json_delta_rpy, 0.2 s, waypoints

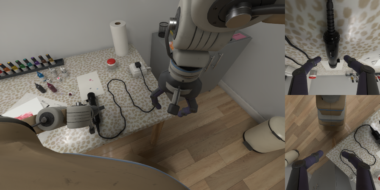R 282 23 286, 0 0 -100, 0 100 0, 49, tips 0 -33 146, 0 33 147. L 262 379 61, 40 41 -82, -72 70 0, 61, tips 0 39 146, 0 -39 147. Camera 89 31 596, 55 23 -80, 39 -92 0

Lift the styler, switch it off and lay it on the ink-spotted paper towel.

{"right": {"position": {"x": 0.0, "y": 0.1, "z": -0.1}, "rotation": {"roll": 0.1, "pitch": 0.0, "yaw": 0.0}, "grip": 0.22, "thumb": {"thumb_x": 0.0, "thumb_y": 12.0, "thumb_z": -2.0}, "index": {"index_x": 0.0, "index_y": -17.0, "index_z": -4.0}}, "left": {"position": {"x": -7.1, "y": -5.7, "z": -24.4}, "rotation": {"roll": -0.1, "pitch": 0.1, "yaw": -0.5}, "grip": 0.28, "thumb": {"thumb_x": 0.0, "thumb_y": -14.0, "thumb_z": -3.0}, "index": {"index_x": 0.0, "index_y": 21.0, "index_z": -4.0}}}
